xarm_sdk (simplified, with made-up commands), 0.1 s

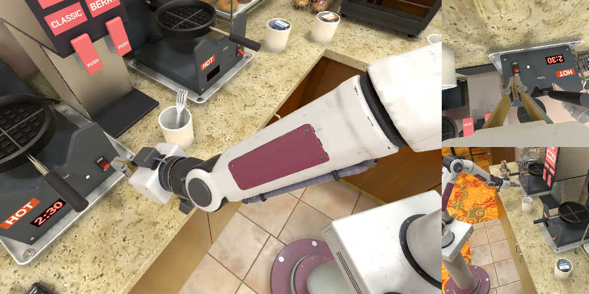R 369 648 1000, 59 66 -47, -74 67 1, 0. Camera 53 502 1451, 55 -15 -82, -27 -96 0
arm.set_servo_cartesian([369.1, 648.3, 999.7, 179.1, 61.8, -132.9])
arm.set_gripper_position(0)

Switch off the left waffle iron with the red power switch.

arm.set_servo_cartesian([384.9, 682.3, 994.7, 180.1, 63.1, -132.0])
